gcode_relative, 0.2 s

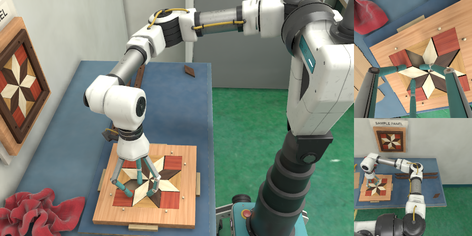R 479 133 41, -1 14 -99, -81 -58 -7, 45, tips 0 -28 199, 24 14 199, -26 15 200. Base. Camera 336 621 799, 4 -72 -70, -100 -4 -2

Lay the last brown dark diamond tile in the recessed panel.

G91 G1 X0.0 Y0.0 Z0.0 A0.0 B0.0 C0.0 S49.2
M100 (thumb) 0.0 -1.9 0.0
M100 (index) 2.6 2.0 -0.1
